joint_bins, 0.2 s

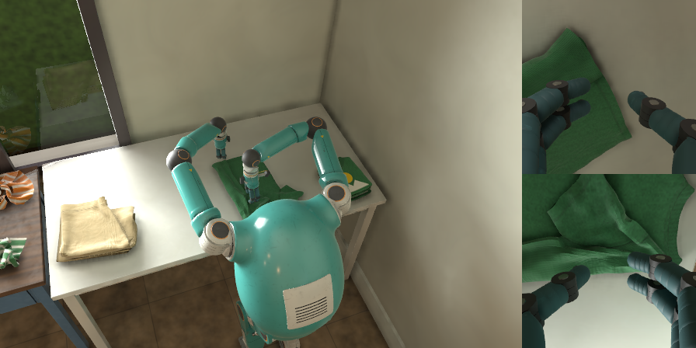R joints 121 43 -79 120 -81 84 102, 355 0 106, 0 -1 -100, -100 -2 0, 34, tips 0 -26 145, 12 25 146, -12 25 147. L joints 126 39 -101 70 -75 60 29, 655 22 97, 26 -16 -95, 86 -42 30, 34, tips 0 26 146, 12 -25 146, -12 -25 146. Torso joints 400. Base. Camera -726 443 1608, 59 -27 -76, -37 -93 4

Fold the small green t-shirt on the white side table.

128 141 131 133 133 131 121 69 128 128 128 128 128 128 128 128 128 133 123 124 128 128 134 159 70 128 128 128 128 128 128 128 128 128 128 128 128 128
